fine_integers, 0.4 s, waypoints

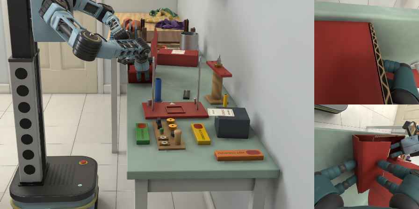R 451 -83 55, 8 70 -71, -6 71 70, 40, tips 19 -28 112, 19 28 112, -19 28 112, -19 -28 112. L 474 135 9, 56 8 -83, -4 100 7, 3, tips 19 7 108, 19 -12 105, -19 -12 107, -19 7 108. Base. Camera 327 -2090 644, 9 93 -35, 100 -9 2
45109,-8292,5543,-437,28176,11525,3968,1873,-2802,11224,1857,2787,11210,-1857,2751,11204,-1857,-2779,11202,47403,13500,927,-297,25491,1053,261,1857,702,10778,1857,-1179,10513,-1857,-1210,10740,-1857,699,10757,0,0,0

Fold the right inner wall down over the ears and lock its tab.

45514,-6375,3193,-411,28575,4706,4051,1872,-2818,11225,1857,2797,11225,-1857,2772,11213,-1857,-2801,11202,47433,13571,88,-397,24947,1158,0,1857,-384,9781,1857,55,9456,-1857,393,9431,-1857,-854,9271,8,-2,1
